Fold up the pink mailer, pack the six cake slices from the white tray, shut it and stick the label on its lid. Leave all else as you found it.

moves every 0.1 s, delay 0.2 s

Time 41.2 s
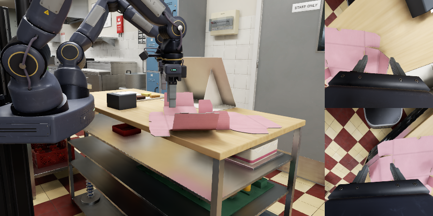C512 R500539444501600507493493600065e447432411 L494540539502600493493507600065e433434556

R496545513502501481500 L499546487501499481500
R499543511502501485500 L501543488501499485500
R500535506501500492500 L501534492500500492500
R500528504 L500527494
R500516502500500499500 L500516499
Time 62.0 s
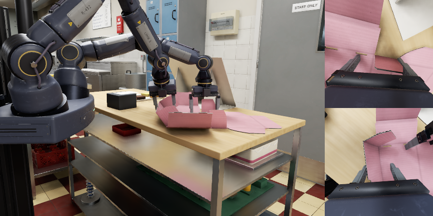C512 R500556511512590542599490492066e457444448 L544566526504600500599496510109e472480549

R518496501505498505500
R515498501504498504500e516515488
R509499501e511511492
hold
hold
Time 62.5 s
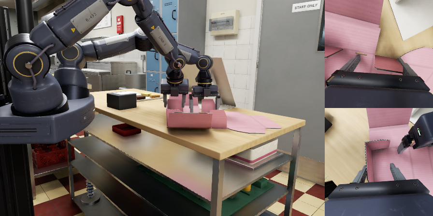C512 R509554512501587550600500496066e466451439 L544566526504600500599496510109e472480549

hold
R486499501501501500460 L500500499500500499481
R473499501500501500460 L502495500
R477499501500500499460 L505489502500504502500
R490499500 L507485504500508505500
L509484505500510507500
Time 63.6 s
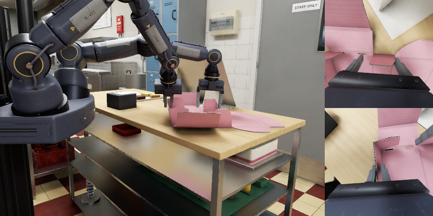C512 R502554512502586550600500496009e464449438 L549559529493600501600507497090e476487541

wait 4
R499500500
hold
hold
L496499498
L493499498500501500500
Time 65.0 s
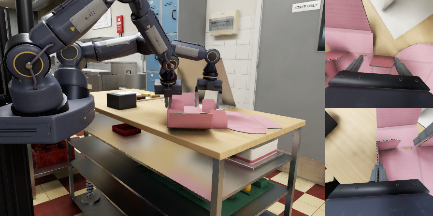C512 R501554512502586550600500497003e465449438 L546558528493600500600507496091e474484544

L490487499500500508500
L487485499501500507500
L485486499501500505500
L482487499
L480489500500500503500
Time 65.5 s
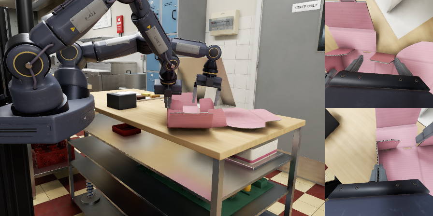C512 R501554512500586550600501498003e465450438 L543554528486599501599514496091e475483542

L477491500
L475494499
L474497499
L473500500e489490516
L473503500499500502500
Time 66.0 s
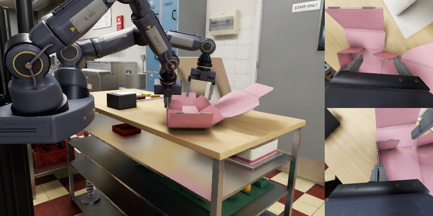C512 R500554512500586551600501499003e465450437 L535547528486599501599514496091e470472548

L473506500
L475510500500500501500
L478512500500500499500
L483513500500500497500
L488512500499500496500
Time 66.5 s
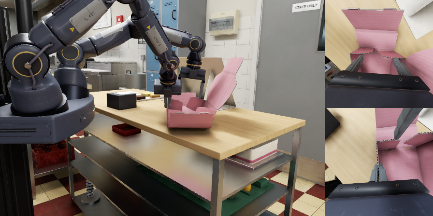C512 R500554512500586551600501499003e465450437 L524546529488599501599512496090e462464557

L493512501499500495500
L496512500499500495500
L497511500500500498500
hold
L498508500500500502500
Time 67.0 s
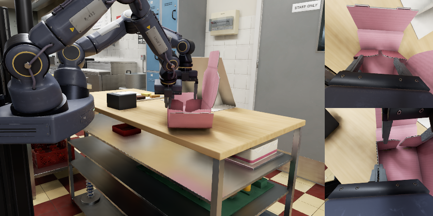C512 R501554512501586551600500498003e465450438 L520549529501600500600499496090e456458561

hold
hold
R501500499500502500515
R501500499500502500512
hold
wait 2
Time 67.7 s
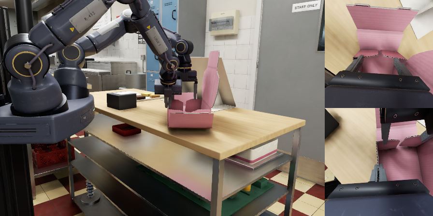C512 R501554512501586551600500498003e465450438 L520549529502600501600498496090e456458562

hold
R499498499
R499489494
R499477488
R500466479499499499500
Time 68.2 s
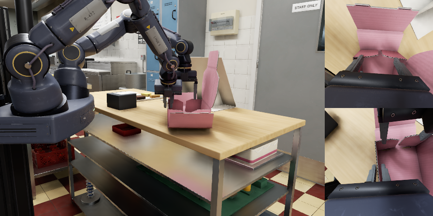C512 R501554512502586551600500496015e465450438 L520549529502600501600498496090e456458562

R502463471498497497500
R505468461493489489500
R510476451488480481500
R513482443483473475500
R516484436481471472500
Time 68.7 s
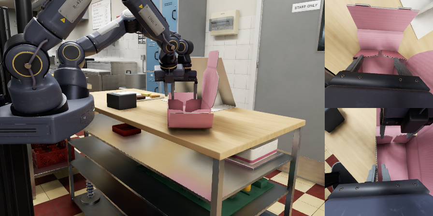C512 R503538497506589545599490507015e456439429 L520549529502600501600498496090e456458562

R517485433481470470500
R519488433481469471500
R521495437478469474500
R524502441475468475500
R527510445472468477500
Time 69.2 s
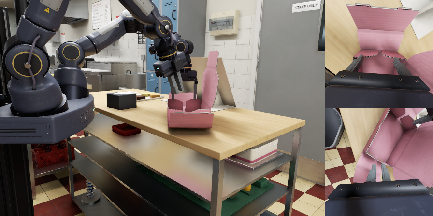C512 R511531465533591525567458561015e442429417 L520549529502600501600498496090e456458562

R528514449472469478500
R523517460475474482500
R516519471480479485500
R511525481487486491500
R507532487493493495500e522523556
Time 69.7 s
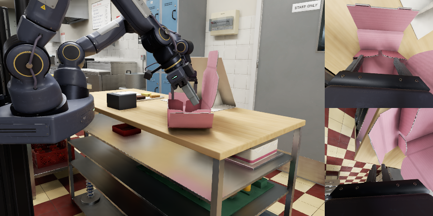C512 R523537439557582509512481598015e442428420 L520549529502600501600498496090e456458562

R504533491e522526549
R501526497
R500515499
R500507500
hold
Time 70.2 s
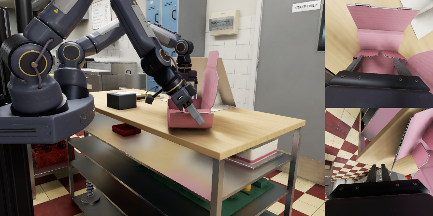C512 R526552435561579507501490599015e451438443 L520549529502600501600498496090e456458562

hold
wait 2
R500497516501500500538
R500493530502500500500
R500488531503500500500
R499485521505500500500
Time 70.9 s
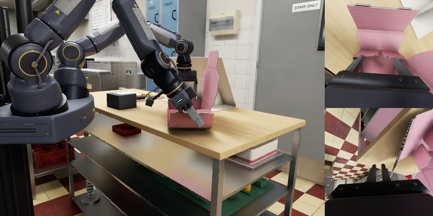C512 R526552436561579507502489599015e452439446 L520549529502600501600498496090e456458562

R499483519506500500500
R499484522507500500500
R500486529508500500500
R500490531510500500500
R500495530510500500500
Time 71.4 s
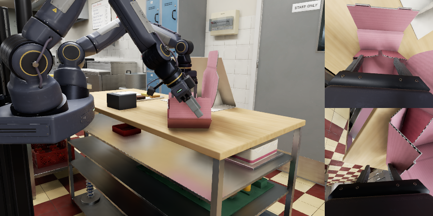C512 R526545449561578514502481598053e447434442 L520549529502600501600498496090e456458562

R500502525510500500500e505505506
R500511520510500500500
R500517515509500499500
R500513518503500500500
R499506523496499500500
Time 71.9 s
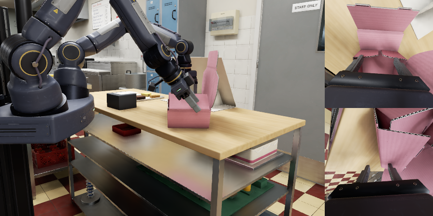C512 R527544463562574527502464593053e448435442 L520549529502600501600498496090e456458561

R499501528492499500500
R499501525489500500500
R499507518486500501500
R499514510482500501500
R499519503481500500500
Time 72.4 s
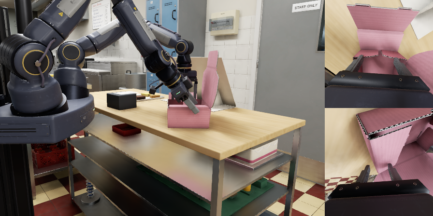C512 R527548474562575524502469595053e447439455 L520549529502600501600498496090e456458562

R499519501482500499500
R499518498487500500500
R500516497492500500500
R500510496
hold
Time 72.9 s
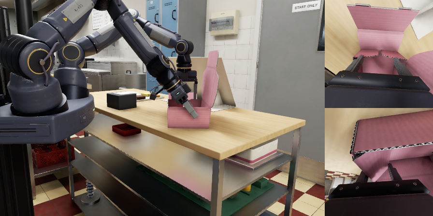C512 R527556477561579501502497600053e442448472 L520549529502600501600498496090e456458561

hold
R498501493499500500463
R497502488498500500500
R497503486
R498501487499501500500
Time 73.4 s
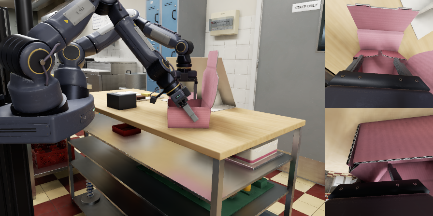C512 R527559476561579499501500600053e442451475 L520549529502600501600499496090e456458562

R499502492
R499502498
R499502499
R499503499
R499503499499500500496
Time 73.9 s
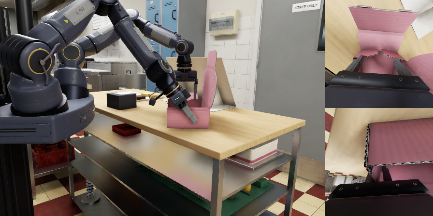C512 R526560472561579498502501600019e442451475 L520549529501600500600499496090e456458561

hold
hold
hold
hold
R499502500499500500496
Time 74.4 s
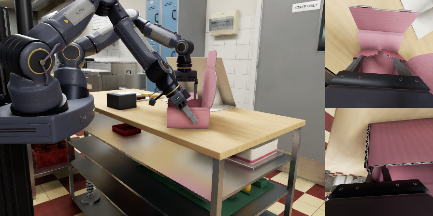C512 R526560472561579498502501600017e442452476 L520549529501600500600499496090e456458561

R499502500499500500509
hold
hold
hold
hold
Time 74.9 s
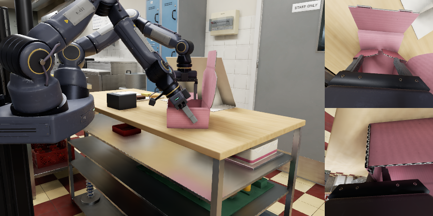C512 R526560472561579497502501600016e443452476 L520549529501600501600499496090e456458561

R499502500499500500497
hold
R499502500500500500496
R499502501500500500508
R499502501499499500508
hold
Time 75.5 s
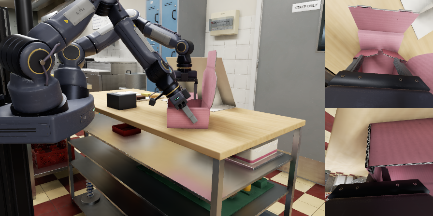C512 R526560472561579497502501600015e443452475 L520549529501600500600499496090e456458561

hold
hold
hold
hold
R499500501500500500514
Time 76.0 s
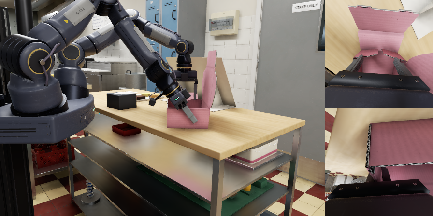C512 R526560471561579497502502600015e443452475 L520549529501600501600499496090e456458561

R499499501
hold
R499500500499500500492
R500501499
R500503499
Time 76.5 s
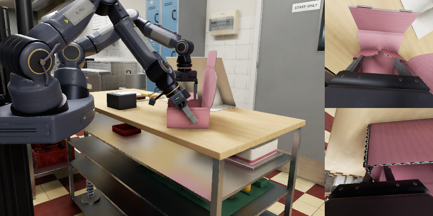C512 R526560472561579498502501600029e443451475 L520549529501600500600499496090e456458561

hold
hold
R500502499
hold
hold
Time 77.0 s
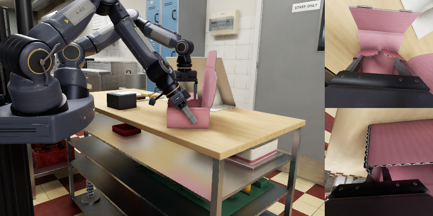C512 R526560472560580497502502600018e443451475 L520549529501600500600499496090e456458561

hold
hold
hold
hold
hold
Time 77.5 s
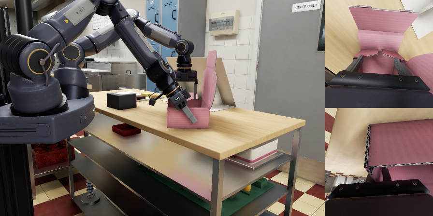C512 R526560472560580497502502600017e443451475 L520549529501600500600499496090e456458561

hold
hold
R500501498500500499496
R499500497500501499500
hold
hold
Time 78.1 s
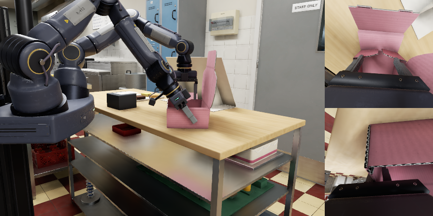C512 R526560472560580497503501600017e443451475 L520549529501600500600499496090e456458561

R499500497499500499506
R499500498499500499506
R499500498499500499506
R499500498499500499506
R500500499499500499506
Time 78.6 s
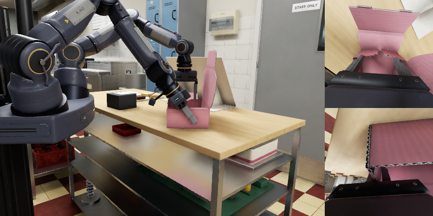C512 R526560471560580497503501600014e443451475 L520549529501600500600499496090e456458561

R500500499499500499506
hold
R500500499499500499506
hold
R500500499499500499506
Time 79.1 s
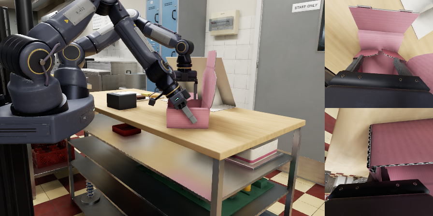C512 R526560471560580497503501600012e443451475 L520549529501600500600499496090e456458561

hold
R500500500499500499506
hold
R500500500499501499506
hold
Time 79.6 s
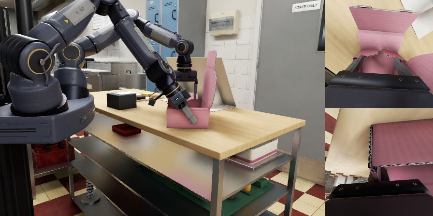C512 R526560471560580497503501600010e443451475 L520549529501600501600499496090e456458561

hold
R500500500499500499506
hold
hold
hold
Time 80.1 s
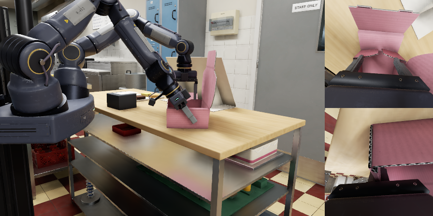C512 R526560471560580497503501600009e443451475 L520549529501600501600499496090e456458561

R500500501499500499504
hold
hold
R500502500499500499507
R500505500
R500507500
